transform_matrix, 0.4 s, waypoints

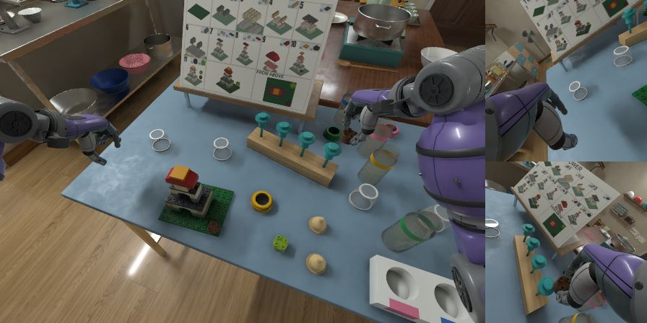R 521 -245 935, 1 0 -100, 99 11 2, 15, tips 15 26 124, 16 67 125, 6 45 63, -10 44 55. L 531 340 859, 0 0 -100, -97 26 0, 27, tips 14 -18 124, 15 -76 125, 7 -43 74, -10 -41 66. Base. Head 0 52. Camera 170 0 1279, 62 0 -79, 0 -100 0
right matrix: -0.112 0.994 0.015 0.521 0.994 0.112 0.001 -0.245 -0.001 0.015 -1.000 0.935; gripper: 0.015; thumb: 0.015 0.026 0.124; index: 0.016 0.067 0.125; middle: 0.006 0.045 0.063; ring: -0.010 0.044 0.055
left matrix: -0.261 -0.965 0.002 0.531 -0.965 0.261 -0.003 0.340 0.002 -0.003 -1.000 0.859; gripper: 0.027; thumb: 0.014 -0.018 0.124; index: 0.015 -0.076 0.125; middle: 0.007 -0.043 0.074; ring: -0.010 -0.041 0.066
base: 0.000 0.000 0.000
head: -0.001 0.906

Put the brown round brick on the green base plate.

right matrix: -0.399 0.917 0.006 0.489 0.917 0.398 0.017 -0.098 0.013 0.013 -1.000 0.921; gripper: 0.000; thumb: 0.018 0.044 0.119; index: 0.018 0.050 0.120
left matrix: -0.261 -0.965 0.003 0.531 -0.965 0.261 -0.004 0.339 0.003 -0.004 -1.000 0.859; thumb: 0.014 -0.017 0.124; ring: -0.010 -0.041 0.065
